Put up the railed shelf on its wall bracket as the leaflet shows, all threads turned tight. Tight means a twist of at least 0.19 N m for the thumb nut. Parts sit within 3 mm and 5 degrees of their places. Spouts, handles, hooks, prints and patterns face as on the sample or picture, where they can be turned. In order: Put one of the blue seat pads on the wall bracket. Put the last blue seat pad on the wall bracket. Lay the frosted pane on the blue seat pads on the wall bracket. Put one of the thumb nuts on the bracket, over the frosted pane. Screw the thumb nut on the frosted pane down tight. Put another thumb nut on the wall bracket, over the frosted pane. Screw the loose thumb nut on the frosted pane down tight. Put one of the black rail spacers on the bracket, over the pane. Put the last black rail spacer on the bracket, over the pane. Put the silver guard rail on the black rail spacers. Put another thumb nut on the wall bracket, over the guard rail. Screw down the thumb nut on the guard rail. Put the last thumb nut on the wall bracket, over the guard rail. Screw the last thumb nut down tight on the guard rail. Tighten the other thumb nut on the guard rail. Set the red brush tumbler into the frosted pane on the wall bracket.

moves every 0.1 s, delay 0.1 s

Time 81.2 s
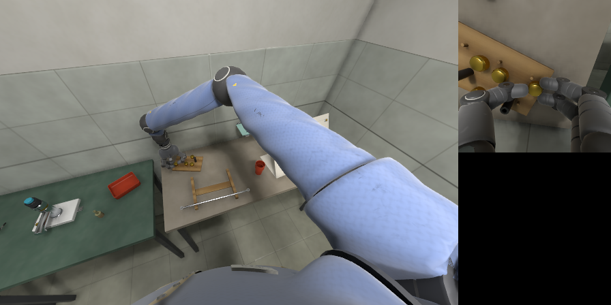C547 R411694401505600507408507463016t500478658i515518660m485516660e499553370

hold
R500498499
R502494500
R504488501501500500500
R511480505
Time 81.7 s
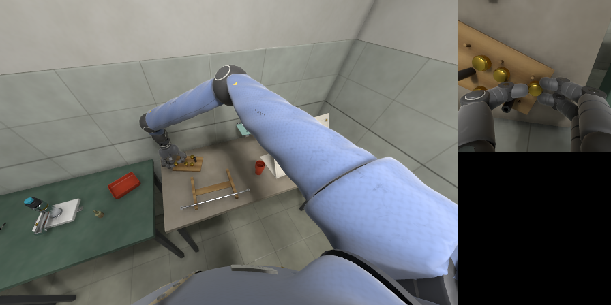C547 R411692401505600508408507463016t500478658i515518660m485516660e500551370

R520474509502499501500
R529472513507498504500e539474513
R534474514512498506500t500504498i500496498e550472514
R535477515514497508500m500496499e555475513
R533480514516496509500t500505498e553479510
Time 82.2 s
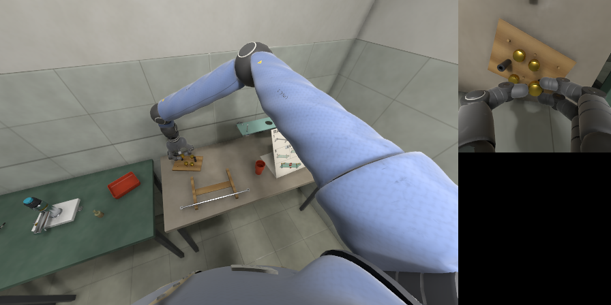C547 R424679408498598521408506461016t500478658i515518660m485516660e516539376

R534482514517496509500i500495498e550481507
R534483514517497508500e550486505
R534483515517497508500e550491504
R535485515517497508500e551493502
R537485516517497508500e553494500
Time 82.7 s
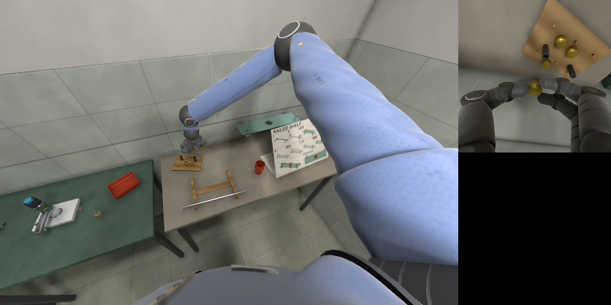C547 R443670418480585549410504456015t500479658i515517660m485516660e544529380

R539484517516496507500e552498499
R542484519514496505500e556496496
R544483521511497504500e555493493
R544482523503497500500e549485490
R543482523495497496500e549490489
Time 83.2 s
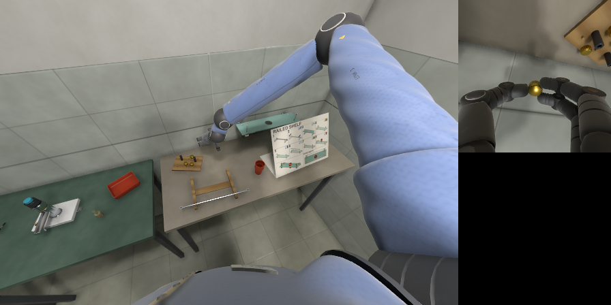C547 R465661430469568566412506452015t500479658i515517660m485516660e572524378

R542482524489497493500e557504488
R541484523485497491500e554517489
R541485524483497491500e538512491
R539485523483497491500
R536486521483497490500
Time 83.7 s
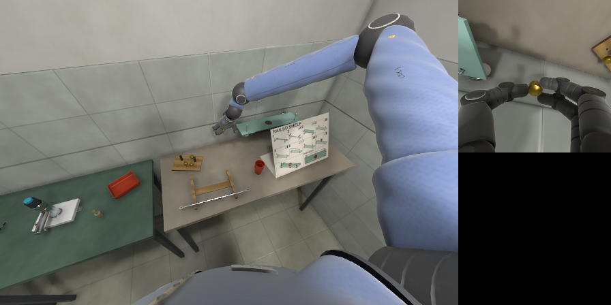C547 R490653444477587543417506444015t500479658i515517660m485516660e598523372

R535487520483497490500
R535488521483497491500e482488503
R536490521484498491500e480498506
R534490520487498492500e484509507
R529493516491499495500
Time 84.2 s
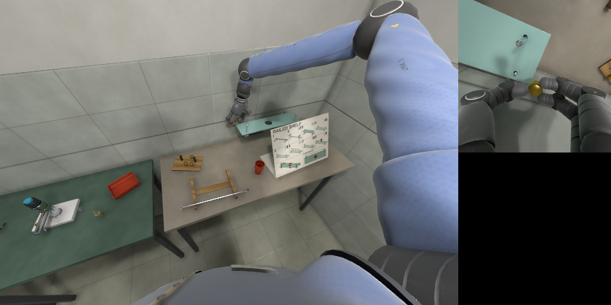C547 R509648455489598517421502439015t500479658i515517660m485516660e595519372

R521495511495500497500
R512495506498500498500
R504497501499500498500
R500498499
hold
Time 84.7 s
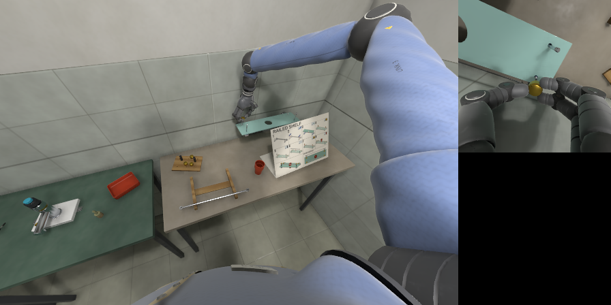C547 R517646459493599510422500438015t500479658i515517660m485516660e592520373

hold
Rt500504499i500495497m500496498
hold
R498498498
hold
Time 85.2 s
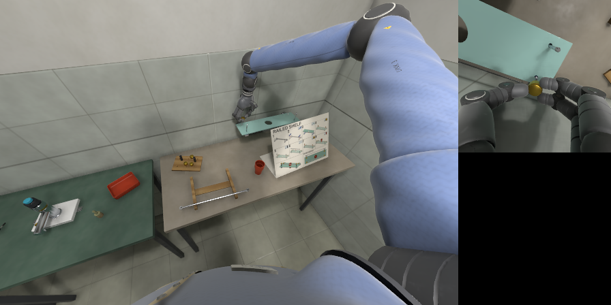C547 R517646459493599510421501438015t500478659i515517660m485516660e592520373

hold
hold
R498503499
R498508499
R498513499
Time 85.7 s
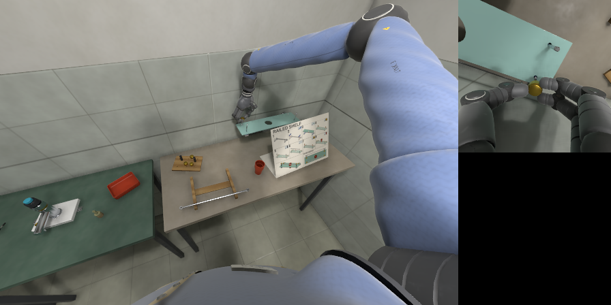C547 R516648459493599510421501438015t500478659i515517660m485516660e591521374

R498515499499500500500
R499512499
R499508499500501500500
R500505498501502500500
R500504498501504500500
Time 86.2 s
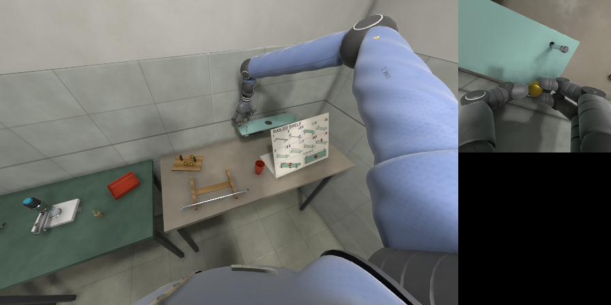C547 R516655459493599509421500439015t500479658i515517660m485516660e590525375

R499504499500508500500
R499501499500512500500
R499500499500515500500e496505502
R499500499500517500500
R499500499501517500500
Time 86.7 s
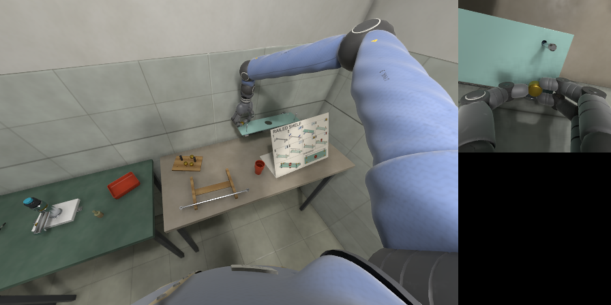C547 R516656459495599510409500459015t500478659i515517659m485516660e590527375

R499500499501517500500
R499500499500513500500
R499500499500509499500
hold
hold
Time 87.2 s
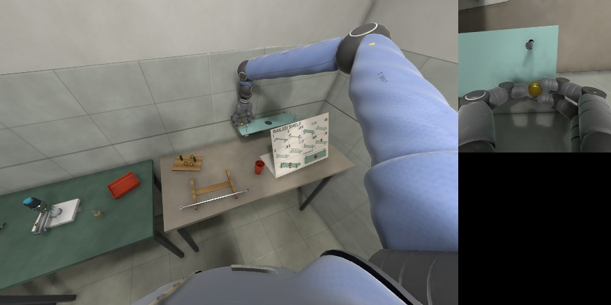C547 R516656459498599512402501478015t500478659i515517659m485516660e589529376

Rt500503499i500497499
Rt500501500i500499500m500499500
Rt500499500i500501500m500501500
Rt500498500i500502500m500502500
Rt500497500i500504500m500504500
Rt500496500i500504500m500504500
hold
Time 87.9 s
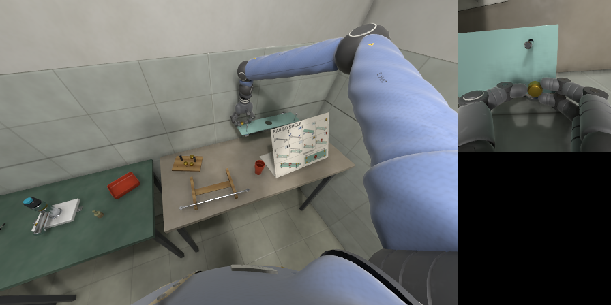C547 R516657459498599512402501478022t500475659i515520659m485519660e589530376

Rt500499500i500502501m500505500
Rt500501500i500502501
Rm500503500
R499499499500499500500
R498499499501493501500
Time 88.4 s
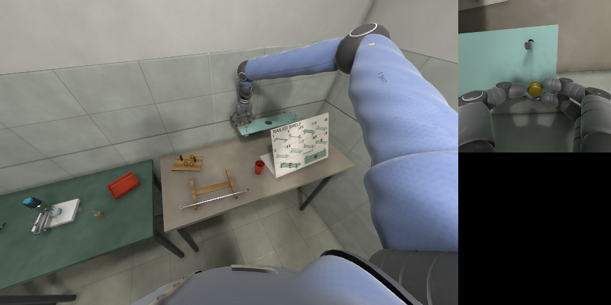C547 R516656459498599512402501478026t500475659i515523660m485524660e590530376

R496500499501488501500
R490499502501491500500
R484499505
R487499500500499500500i500501501
R494499491t500504499
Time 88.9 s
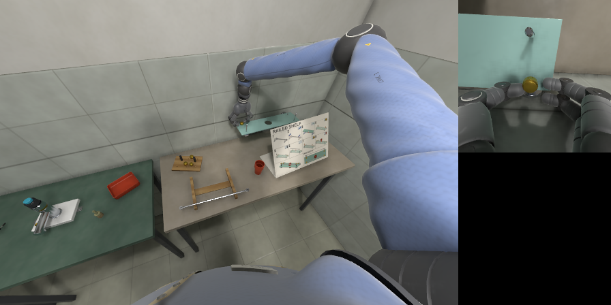C547 R512657461496599512406500466029t500471660i515523659m485524660e587530376

R499499485i500502501
R500499481t500507498e507499498
R499499480t500510497i500501500
R500499484t500507497i500498499m500498499
R510499494t500507497i500497499m500497499
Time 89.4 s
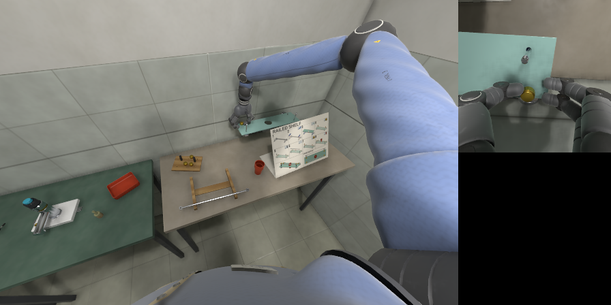C547 R514657454496599512406500466030t500471660i515524660m485524660e591528375

R520499503t500503499i500499500m500500499
R516500509i500501500m500501500
R505500512
R498500514
R495500513m500493499
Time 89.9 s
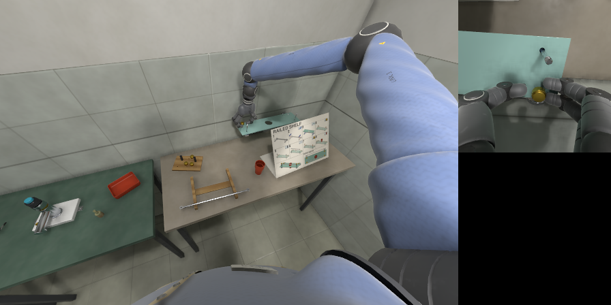C547 R519657459496599512406500466028t500476659i515523660m485529661e594529375

R493499512t500499500m500493499
R490498511i500499501m500494499
R484499504m500499500e482502505
R480499495i500496500m500501500
R486499488i500498501
